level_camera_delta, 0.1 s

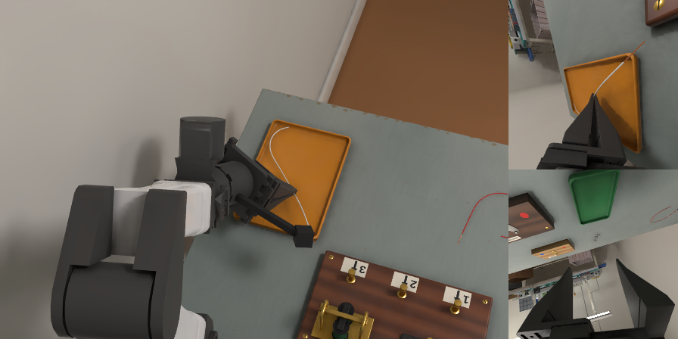R 516 741 265, 14 66 74, -95 -13 30, 75. L -4 841 525, 48 66 58, -52 75 -42, 1. Camera 1669, -6 83 56, 100 7 0

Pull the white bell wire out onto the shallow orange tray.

L497510503499500501499
